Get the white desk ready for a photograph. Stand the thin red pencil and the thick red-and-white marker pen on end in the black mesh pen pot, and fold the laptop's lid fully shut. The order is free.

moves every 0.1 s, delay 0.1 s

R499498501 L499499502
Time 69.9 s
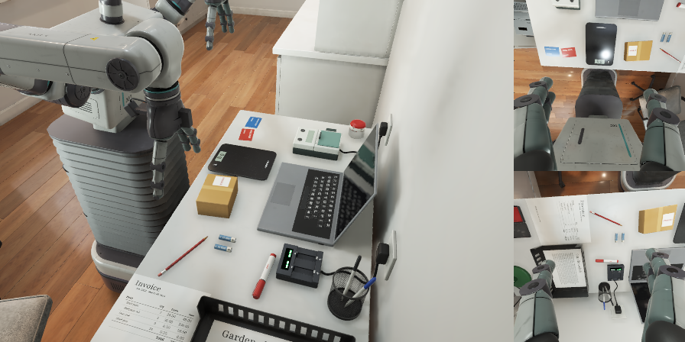C539 R459606385500600500528500596126t500425646i512574647m488574647e365548395 L472582504500600500472500404126t500575645i512426647m488426647e467539597

hold
hold
R499498502
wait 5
R499499501
R501502501t500506500i500494500m500494500
R503506500t500512500i500489500m500489500
R505508499t500511500i500489500m500489500
R506510499t500509499i500490499m500490499
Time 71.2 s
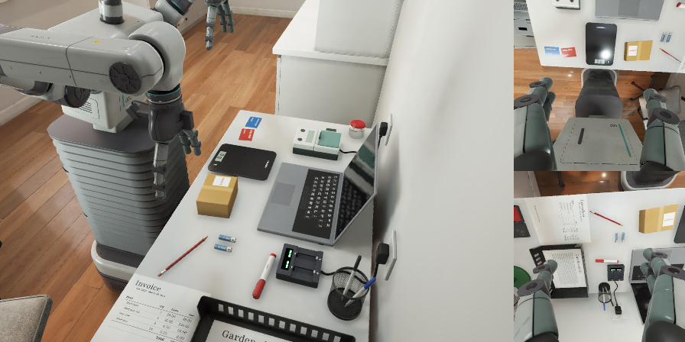C539 R460608384500600500528500596119t500431646i512568647m488568647e366548394 L472582504500600500472500404126t500575645i512426647m488426647e467539597

R506509499t500507500i500489500m500489500
R504507499t500506500i500489500m500489500
Rt500506500i500488500m500488500
Rt500506499i500489498m500489498
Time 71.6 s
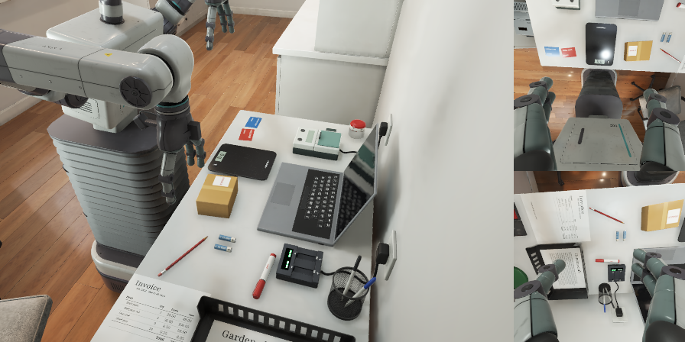C539 R463612383500600500528500596095t500442646i512554647m488554647e368549394 L472582504500600500472500404126t500575645i512426647m488426647e467539597

R499498502t500507500i500489494m500489494
Rt500508500i500488488m500488488
Rt500509499i500487486m500487486
Rt500509495i500489490m500489490
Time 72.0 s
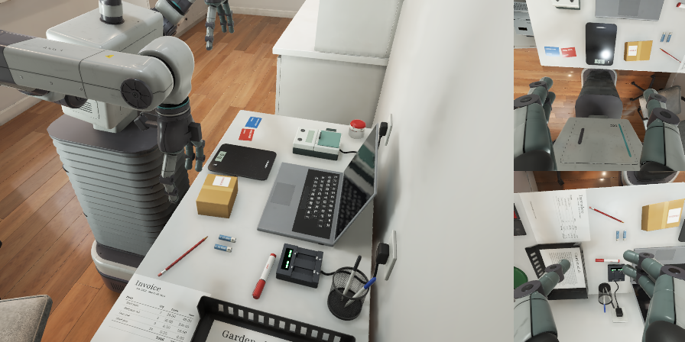C539 R463612383500600500528500596072t500450646i512539641m488539641e368549394 L472581504500600500472500404126t500575645i512426647m488426647e467539597

Rt500509492i500490495m500490495
R498497502t500509488i500491498m500491498
Rt500511488i500494499m500494499
Rt500510492
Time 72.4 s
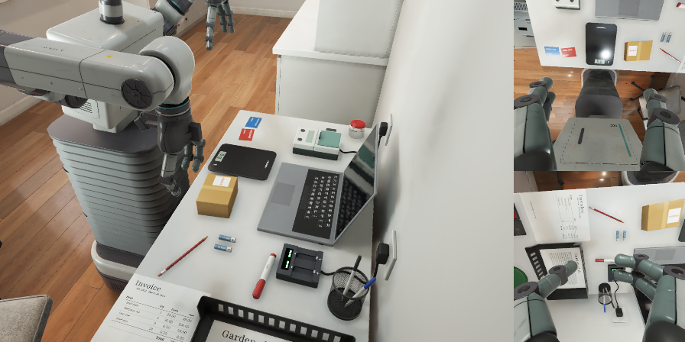C539 R463612383500600500528500596047t500462638i512526631m488526631e368549394 L472582504500600500472500404126t500575645i512426647m488426647e467539597

R499498502t500508496i500498500m500498500
Rt500506499i500499500m500499500
Rt500505500
R498498500t500505500
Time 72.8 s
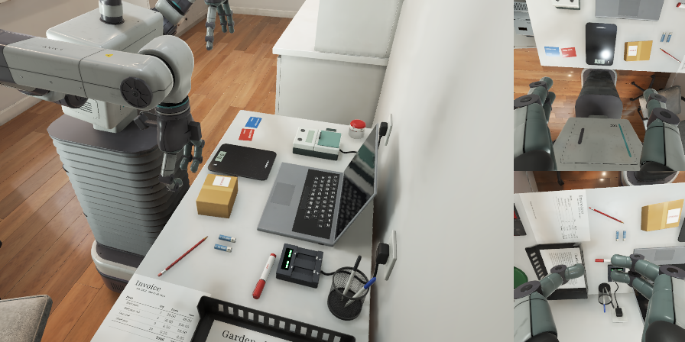C539 R463612384500600500528500596032t500473629i512522631m488522631e368549394 L472582504500600500472500404126t500575645i512426647m488426647e467539597

R497498496500500499500t500506499i500498499m500498499
R494498489500500498500t500499500i500499500m500499500
R491499482500500497500t500499500i500500501m500500501
R487500477501499497500t500499500i500501500m500501500
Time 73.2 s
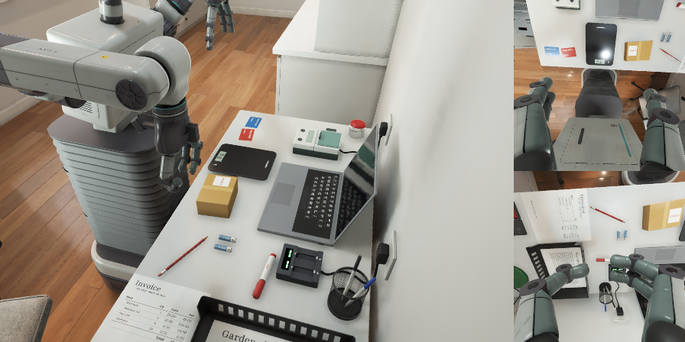C539 R462612381501600500527499596026t500478629i512521630m488521630e367550393 L472582504500600500472500404126t500575645i512426647m488426647e467539597

R484502471501499496500
R482505467501499496500
R480509464501498495500
R478514464502496495500
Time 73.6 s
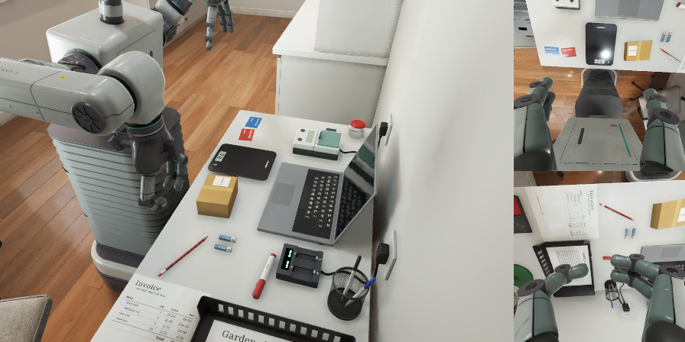C539 R456614368507600502526496596028t500477629i512522630m488522630e359557389 L472582504500600500472500404126t500575645i512426647m488426647e467539597

R477521463502495495500
R479527466502494495500
R482534470503493496500e492537489
R486541474503491496500e495542489
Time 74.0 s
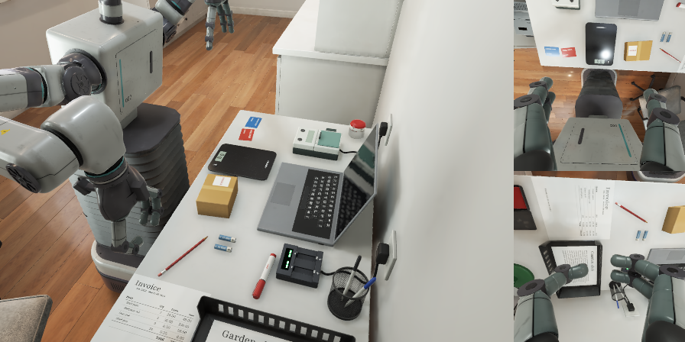C539 R447623353515599507519490598028t500477629i512522630m488522630e351570385 L472582504500600500472500404126t500575645i512426647m488426647e467539597

R492548480503488496500e501546489
R500551488503486497500e507548490
R508551497502484497500e515547490
R516551504502481497500
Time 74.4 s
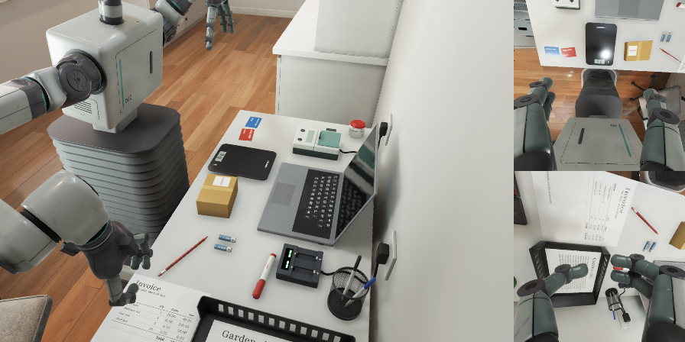C539 R445643343519597515501484599028t500477629i512522630m488522630e351588381 L472582504500600500472500404126t500575645i512426647m488426647e467540597

R525549511501479497500e528543494
R531546516500478498500e535541496
R537537519498477498500e537532499
R540534523497476498500e542527500
